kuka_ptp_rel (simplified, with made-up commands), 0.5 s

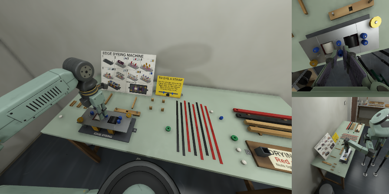R joints -88 103 74 121 70 96 1, 578 164 133, 0 0 -100, -60 -80 0, 15. Torso joints 618. Base. Camera 237 -12 551, 71 -11 -70, -15 -99 0

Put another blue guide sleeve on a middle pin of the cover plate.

PTP_REL {A1 -0.08, A2 -0.86, A3 1.56, A4 0.85, A5 1.51, A6 -1.04, A7 -0.23}
GRIP(0.0)
